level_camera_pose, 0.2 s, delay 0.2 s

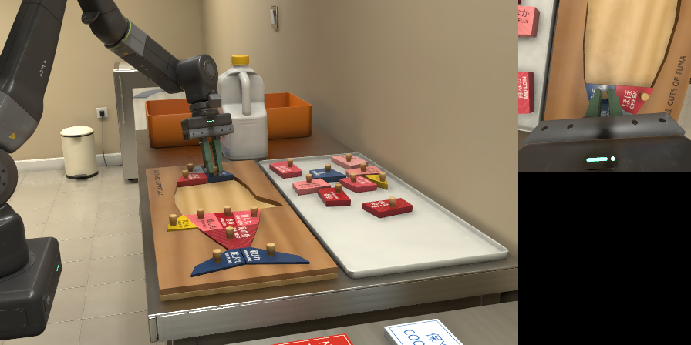R -112 375 1251, 14 95 -27, -88 -1 -48, 12. Base. Camera 417, -1 30 95, 100 2 0
R472594563514595473412499452012 B500500500

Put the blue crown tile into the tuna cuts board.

R472594563514595473412499452027
